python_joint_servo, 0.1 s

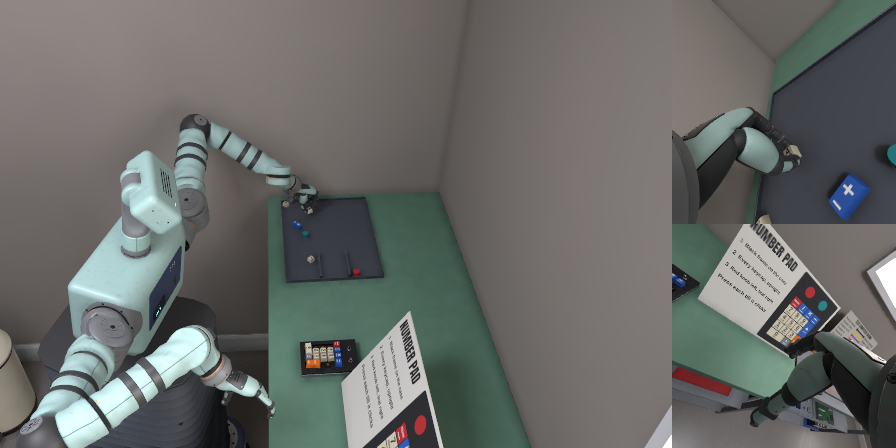R joints 74 103 -39 135 -120 90 -147, 420 -281 224, 0 0 -100, 100 0 0, 81, tips 13 -10 103, 18 89 104, 3 90 105. L joints 94 131 -118 116 -143 43 -113, 330 618 40, 4 4 -100, -70 -71 -6, 5, tips 13 -26 104, 13 -50 105, 5 -37 55. Torso joints 201. Camera 723 -985 1331, -14 76 -63, 98 21 3
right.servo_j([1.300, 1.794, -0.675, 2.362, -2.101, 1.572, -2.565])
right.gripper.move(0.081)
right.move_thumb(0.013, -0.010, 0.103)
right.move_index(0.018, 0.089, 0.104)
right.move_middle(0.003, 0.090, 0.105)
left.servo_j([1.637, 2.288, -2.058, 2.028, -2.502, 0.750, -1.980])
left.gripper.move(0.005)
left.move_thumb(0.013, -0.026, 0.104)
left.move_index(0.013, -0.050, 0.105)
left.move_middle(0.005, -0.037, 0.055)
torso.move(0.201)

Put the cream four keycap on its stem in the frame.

right.servo_j([1.300, 1.795, -0.674, 2.363, -2.100, 1.572, -2.565])
left.servo_j([1.651, 2.217, -2.029, 2.149, -2.625, 0.885, -1.882])
left.gripper.move(0.000)
left.move_thumb(0.014, -0.034, 0.102)
left.move_index(0.015, -0.042, 0.103)
left.move_middle(0.005, -0.037, 0.053)
